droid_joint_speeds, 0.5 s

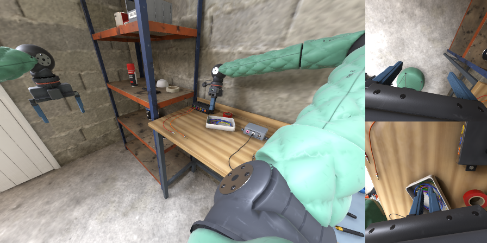R joints 34 124 -45 111 130 -80 -16, 414 -725 89, -5 27 -96, 13 -95 -28, 13. L joints 106 14 -88 83 104 -97 70, 793 -120 158, 0 0 -100, 0 -100 0, 110. Torso joints 456. Camera 116 -76 391, 55 -67 -50, -77 -63 0

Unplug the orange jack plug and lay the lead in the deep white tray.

[-0.36, 0.10, 0.09, -0.13, 0.28, 0.79, 1.63, 0.89, 0.00, 0.00, 0.00, 0.00, 0.00, 0.00, 0.00, 0.00, -0.001]
